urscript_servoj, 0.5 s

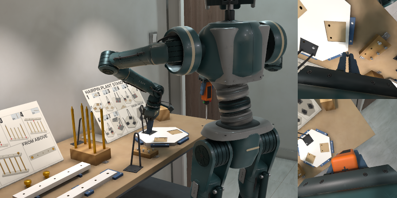R joints 53 48 -65 124 -129 91 -117, 426 -174 219, 32 2 -95, 7 -100 0, 42. L joints 81 36 -121 108 -121 66 -49, 396 186 79, 13 15 -98, -73 68 1, 9. Torso joints 502. Base. Camera -1093 923 647, 87 -43 -24, -46 -89 -4
servoj([0.9303, 0.8396, -1.1299, 2.1629, -2.2472, 1.5965, -2.0493]) # right
rq_move(158) # right
servoj([1.4100, 0.6358, -2.1093, 1.8848, -2.1038, 1.1577, -0.8590]) # left
rq_move(233) # left
set_torso([0.502])
set_base([0.000, 0.000, 0.0000])

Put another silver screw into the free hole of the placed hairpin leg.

servoj([0.9307, 0.8400, -1.1288, 2.1648, -2.2462, 1.5974, -2.0488]) # right
rq_move(181) # right
servoj([1.3796, 0.3089, -2.0226, 1.3673, -1.8971, 1.0665, -1.3869]) # left
rq_move(254) # left
